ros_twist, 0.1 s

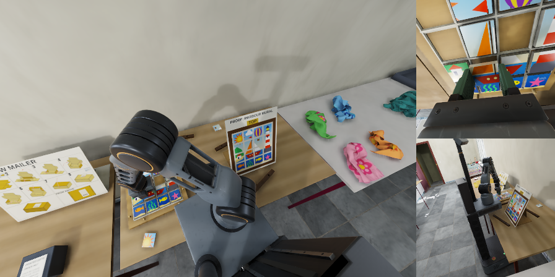R 324 291 56, 1 0 -100, -8 -100 0, 48. Base. Camera 5 131 753, 53 -29 -80, -48 -88 0

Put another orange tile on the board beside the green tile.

twist: {linear: {x: 0.000, y: 0.000, z: 0.000}, angular: {x: 0.00, y: 0.00, z: 0.00}}
gripper: {position: 0.043}
cmd_vel: {linear: {x: 0.000, y: 0.000}, angular: {z: 0.00}}
